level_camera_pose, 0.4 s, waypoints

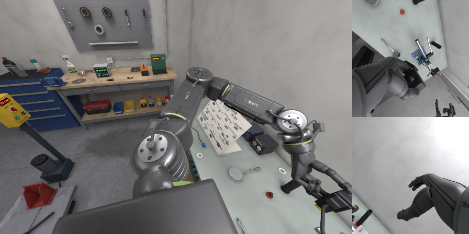R 493 311 -266, 56 77 30, 68 -64 36, 65, tips 13 0 105, 20 78 105, 5 78 105, -8 34 55, -18 33 50. L 395 329 93, 37 1 -93, 2 -100 0, 39, tips 12 -14 104, 20 -65 105, 5 -66 105, -9 -36 47, -18 -35 42. Base. Head 77 40. Camera 750, 0 65 76, 100 0 0
R623578183556577530568436536065t500500500i500500500m500500500r500500500l500500500 L599582273537501407502400500039t500500500i500500500m500500500r500500500l500500500 B500500500 E500500

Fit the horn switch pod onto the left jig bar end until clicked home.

Rt500499500r500500499l501500499 L612602275538500407502400500024t504462486i498520495m500520493r500501500
